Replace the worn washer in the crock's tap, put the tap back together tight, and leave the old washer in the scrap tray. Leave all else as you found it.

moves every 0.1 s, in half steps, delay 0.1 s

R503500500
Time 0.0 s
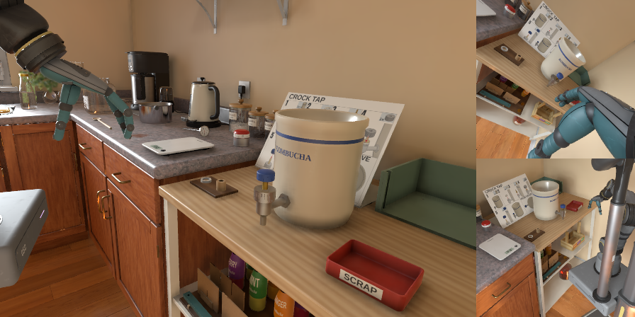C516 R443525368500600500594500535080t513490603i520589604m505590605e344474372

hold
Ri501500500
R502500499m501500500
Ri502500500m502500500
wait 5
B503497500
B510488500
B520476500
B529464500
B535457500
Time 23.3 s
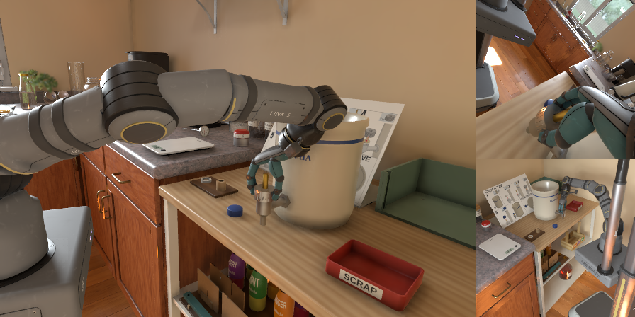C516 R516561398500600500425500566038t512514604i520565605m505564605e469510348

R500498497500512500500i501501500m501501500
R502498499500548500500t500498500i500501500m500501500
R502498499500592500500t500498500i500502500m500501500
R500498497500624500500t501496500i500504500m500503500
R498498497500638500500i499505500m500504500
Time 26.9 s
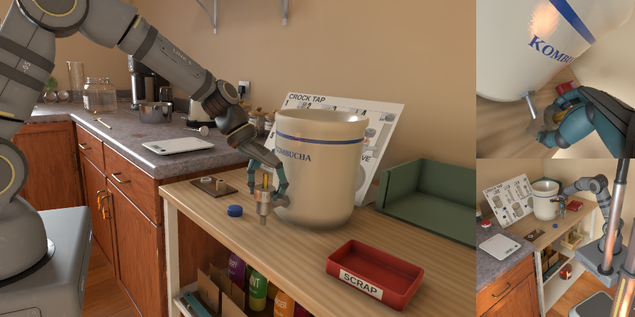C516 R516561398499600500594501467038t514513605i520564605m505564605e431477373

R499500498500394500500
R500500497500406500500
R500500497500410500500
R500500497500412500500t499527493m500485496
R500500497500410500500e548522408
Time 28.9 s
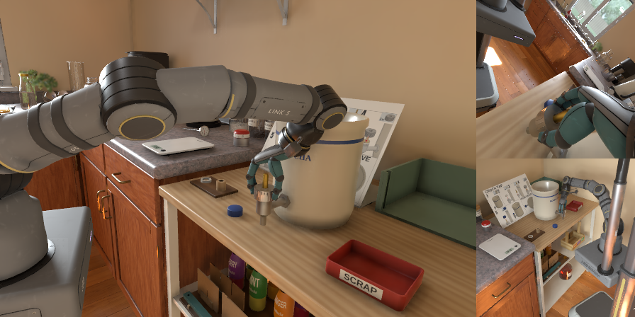C516 R516561398500600500426500567038t513513604i520564605m505565606e468509348

Rt500499500i501500500m500500501
R503498498500510500500t500499500i500501500m500501500
R502498499500548500500t500499500i500501500m500501500
R502498499500590500500t500498500i499502500m500502500
R499498498500622500500t500496500i500503500m500503500
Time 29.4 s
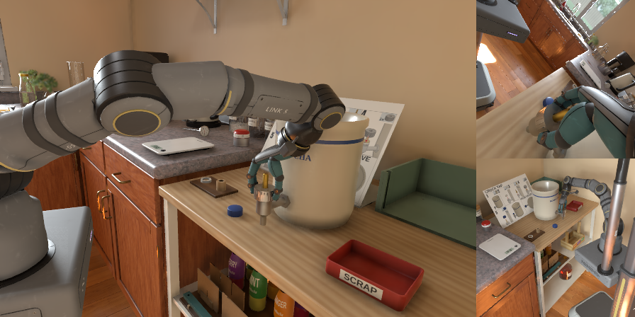C516 R517561398501600500436501577043t513512604i521567605m506567606e467508346

R499498498501636502500t500496500i499504500m500504499
R499500498503640500500t500498500m500502499
R499500498502640499500i499500500
R499502498500640500500i500499500m500499500
R499502498500636500500
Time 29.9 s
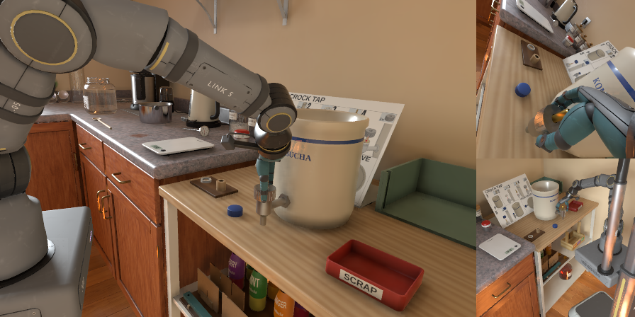C516 R516560398500600499528501596050t513508604i520571605m506571605e450488337

R500500500502620499500t500501500
R502498499500604497500
R502496499500590497500
R501496502502586499500
R501496502502584499500
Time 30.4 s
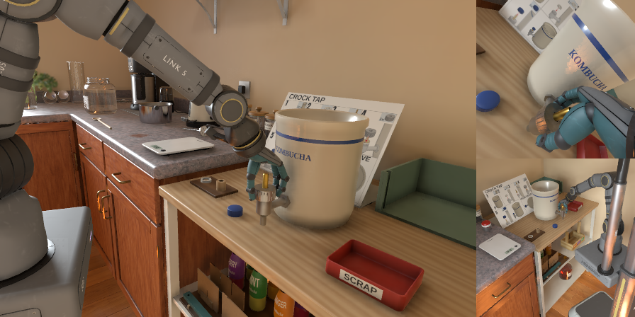C516 R516561398499600499589501545048t513509604i520570605m506570605e434475354

R501496502500586500500
R502498499497594500500
R504498499497612500500
R506498498496628498500
R506498498496638498500
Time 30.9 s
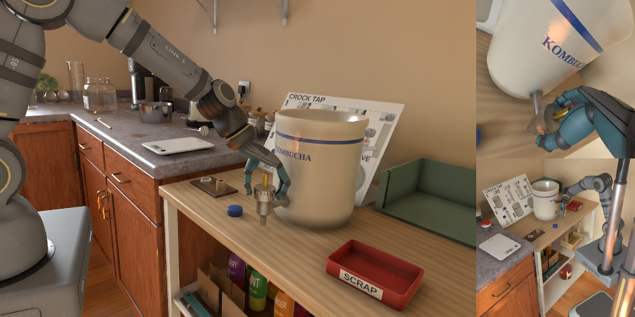C516 R516561398499600501597502477048t513509604i520570605m506570605e429475368

R502498499496614498500
R498500501496572498500
hold
hold
hold
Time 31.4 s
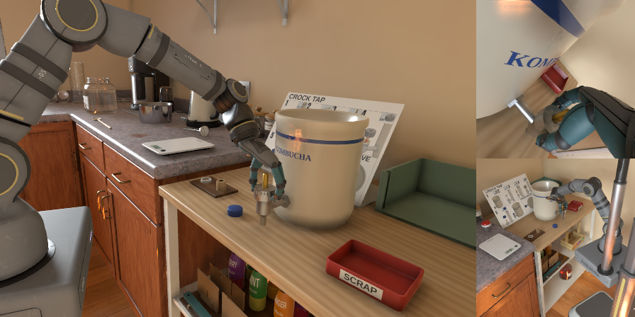C516 R516560398501600500566499425048t513509604i520570605m506570605e434481380

hold
Rt500505500i500495500m500495500
hold
R502500499501498502500t500505500i500495500m500495500
Rt500499500i500498500m500499500
R502500499500496500500t501509499i499495499m500496499
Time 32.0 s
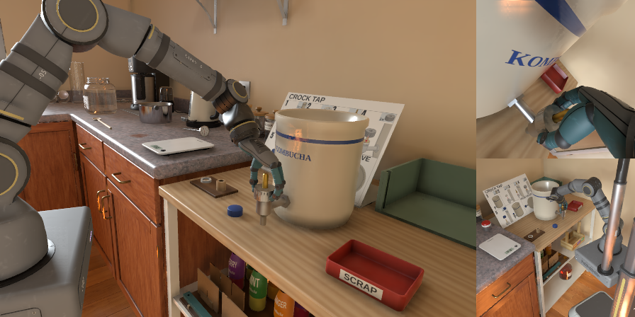C516 R516561398500600500567500425042t513511605i520566606m506566605e435482380

R502500499500490500500t501520496i499491498m500491497
R502500499500452500500t502529493i499487498m499487496
R502498499500410500500t502527493
R500498497500378500500t502528493i499486498m500487497
R499500498501368502500
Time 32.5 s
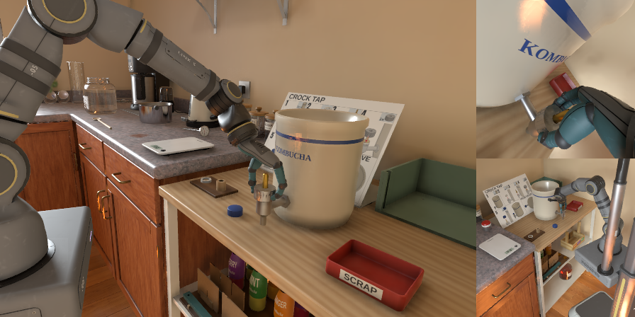C516 R516561398500600500586500450038t513513604i520564605m504564605e432479376

R499500498501378502500
R499500498500394500500
R500500497500408500500
R500502497500412500500
R500502497500412500500
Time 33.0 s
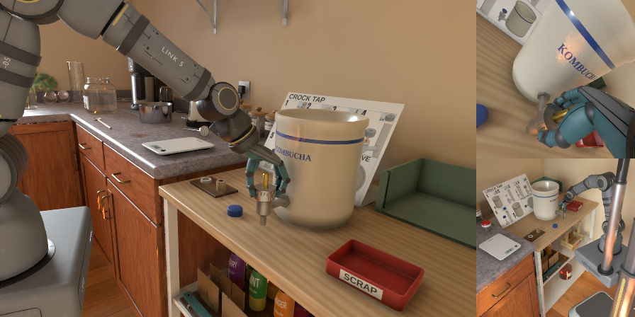C516 R516561398500600499596501529038t513514604i521565606m505565605e430474362

R502502499501410502500e550520410
R500502500501398502500
R502500499502382503500
R502498499504370502500
R502498499504362502500
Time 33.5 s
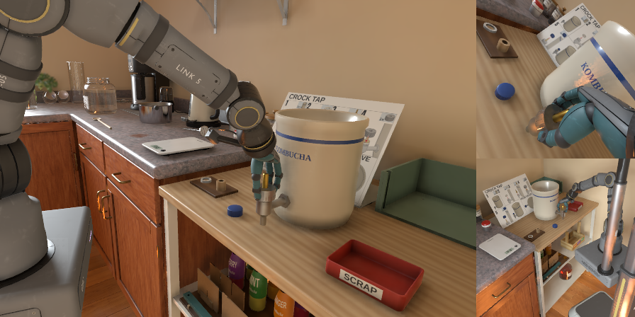C516 R516561398500600498552501585038t513514605i521565606m505565605e440478345

R502500499503360500500
R502500499501360502500
R500500497498362501500
R500500497498364501500
R500502497498394501500
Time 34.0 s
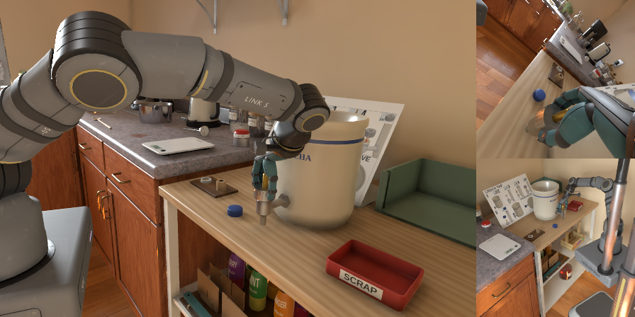C516 R517560398501600500455500589038t514514605i521565606m505565605e460498339

R500502497500438503500t500527493i498485497m500486496
hold
hold
hold
R500500497t501524493i498487497m500487496
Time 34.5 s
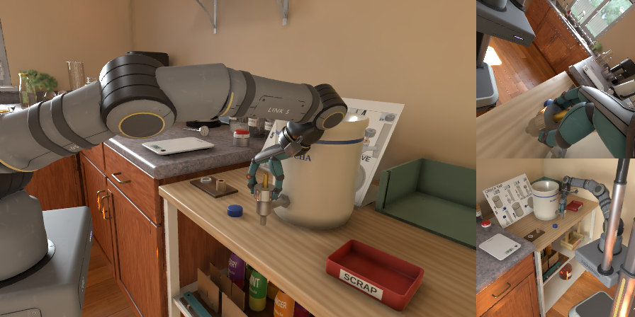C516 R516560398500600501426500567038t512514605i521565606m505565605e468509349

R500500497499502498500t500511498i499494499m500494499
R500498497499504498500t500499500i500501500m500500501
R500498497500512500500i500501500m500501500
R502498499498548501500t500499500i500501500m500501500
R502500499500590500500t500498500i500502500m500502499
R500498500500622500500t501496500i500503500m500503500
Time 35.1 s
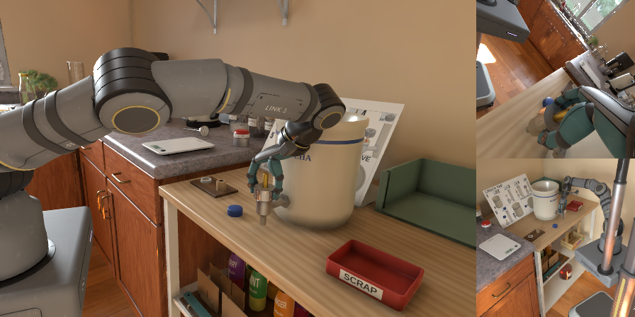C516 R517560398500600500436500577043t512512604i521567606m505567606e467507347

R499498498500636500500t501495500i499504500m500505500
R499498498501640502500t501497500i499503500m500503500
R499500498503640500500t500499500i499500500m500500499
R499502498502640499500t500501500i500499500m500498500
R499502498500636500500m500499500
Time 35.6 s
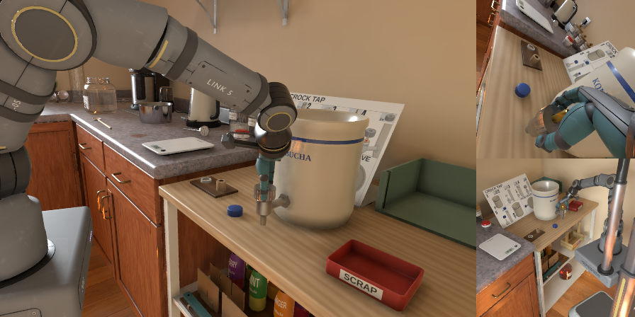C516 R516560398500600500528500596050t513508605i520571606m505571605e450487338

R500500497500622500500
R502498499500606497500
R502496499500592497500
R501496502500588497500
R501496502502586499500
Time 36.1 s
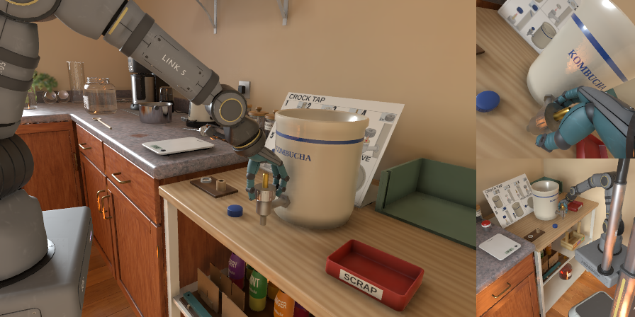C516 R516561398499600500590501544049t513509605i520570606m505570605e433475355

R504496502499588498500
R503498500499600498500
R504498499497618500500
R504496499498632497500
R504496499496636498500
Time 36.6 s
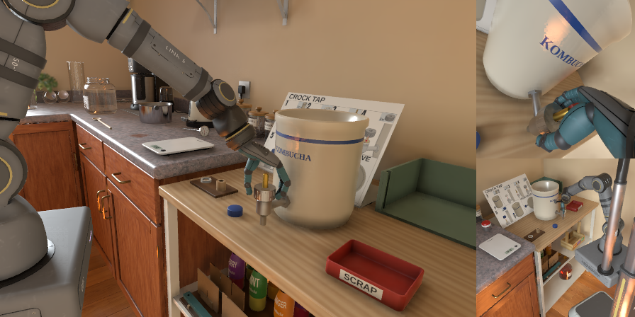C516 R516561398499600501596501473049t513509605i520570606m505570605e429475369

R503498500496606498500
R500500500497564500500
hold
hold
hold
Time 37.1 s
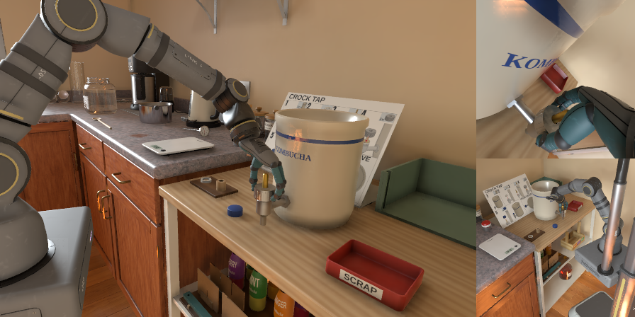C516 R516560398500600500566500425049t513509605i520570606m505570605e434482380

Rt500501500i500499500m500499500
R502500499500498500500t500505500i500495500m500495500
R502500499500496500500
Rt500505500i500495500m500495500
Rt500499500i500495500m500495500
R502500499500490500500t500501500i500499500m500499500
R502500499500454500500t500511499i499495499m500496499
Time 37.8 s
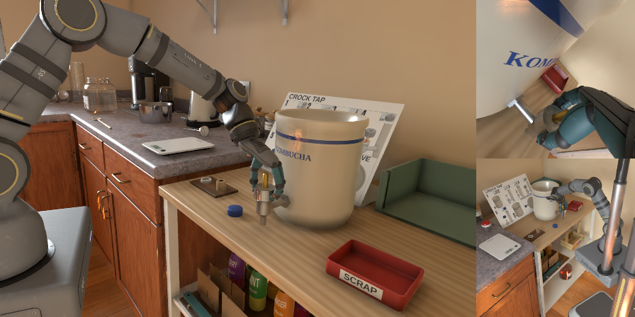C516 R516560398500600500567500426042t513511605i520565606m505565606e434481380

R500500500500410500500t501523496i499491498m500492497
R499500498501378502500t502529493i499487497m500488496
R499500498501368502500
R499500498500378500500t501528492i498485497m500486496
R499500498500394500500t501527493
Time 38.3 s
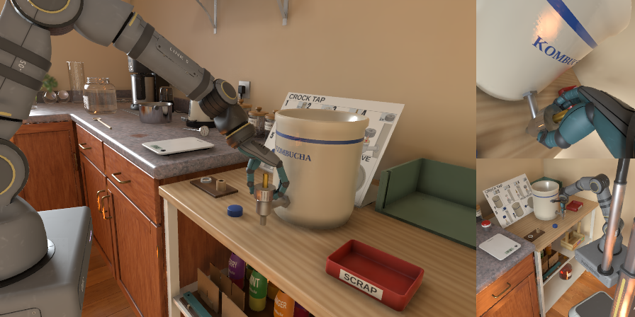C516 R516560398499600500597501477038t514513604i521564605m505564605e429475370

R499500498499406498500
R500500497500412500500
R500500497500412500500
R500500497501412502500
R500500500501398502500e562532406
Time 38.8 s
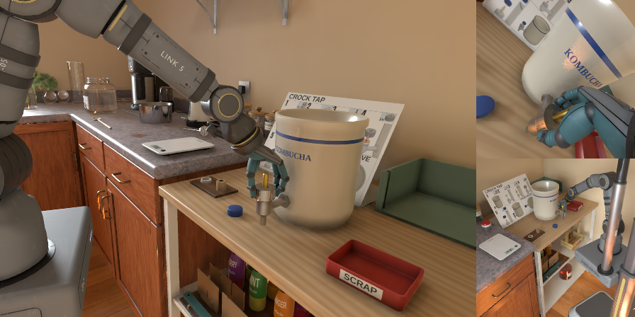C516 R516560398500600499589501546038t514514604i520565605m505564605e432474357

R500500500503382500500
R502498499504368502500t499527493
R502498499504362502500
R500498497502362503500
R500500497501362502500
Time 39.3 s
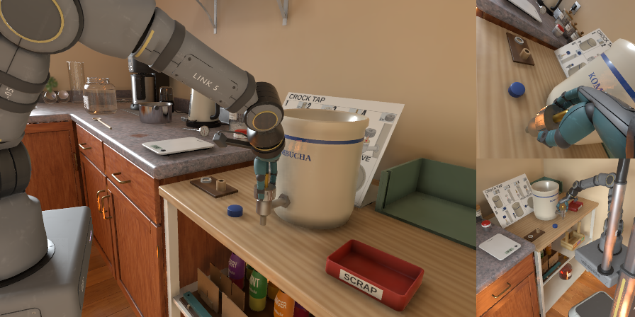C516 R516560398501600499524501597038t514513605i520564605m505564605e448485339

R500500497501362502500
R500500497500362500500
R500500497498394501500
R500500497498438501500
hold
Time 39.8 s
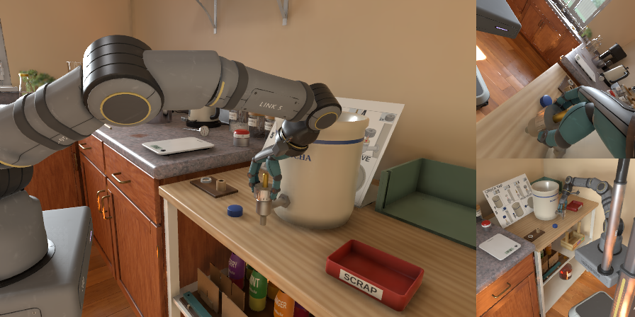C516 R516560398501600501433500574038t513514605i520564605m505564605e466505346

hold
hold
Rt500524494i499486497m500487496
R502498496498502501500t500511498i499494499m500494498
Rt500499500i499500500m500500501
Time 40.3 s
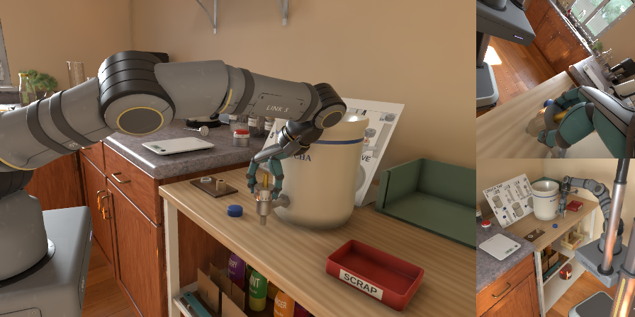C516 R516560398501600500426500567038t513514604i520564605m505564605e467508349

R502498499500510500500i499501500m500501500
R502498499500548500500t500498500i500501500m500501500
R502498499500590500500t500498500i500501500m500501499
R500498497500624500500t500496500i500503500m500503500
R499498498501636502500t500496500i500504500m500504500
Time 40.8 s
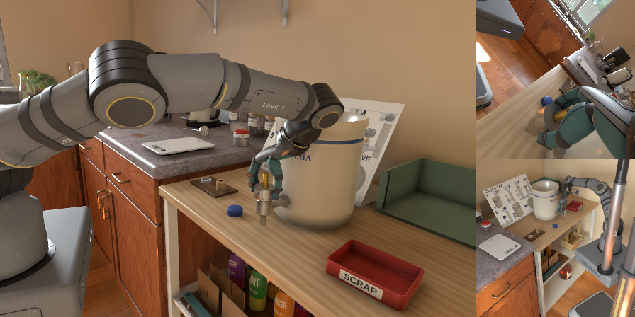C516 R517560398501600500442501581043t512511604i520568605m505567605e465503344

R499500498503640500500t500498500i500504500
R499500498503642500500i500501500m501501500
R499500498500640500500i500499500
R499502498500636500500
R502500499500622500500m500499500
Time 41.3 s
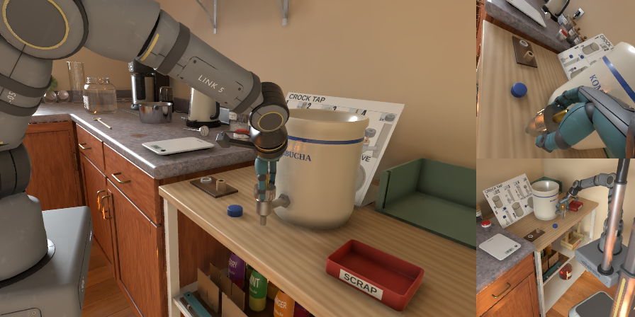C516 R516560398500600499538501593050t512508605i520571605m505571605e445482341

R502498499500606497500
R502496499500592497500
R501496502500586497500t500501500
R501496502502586499500
R502496503499586498500
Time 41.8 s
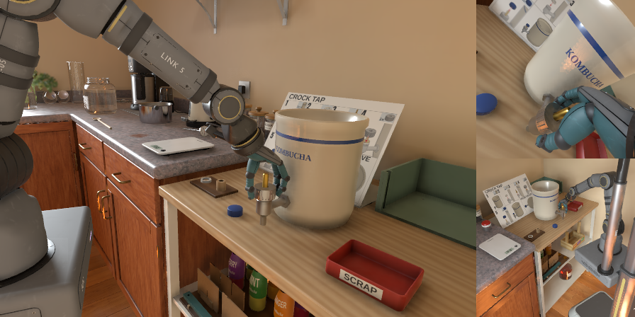C516 R516561398499600500592501538049t512508605i520570605m506570605e431474358

R503498500499596498500
R504498499497614500500
R506496498496630498500
R504496499496636498500
R503498500496610498500
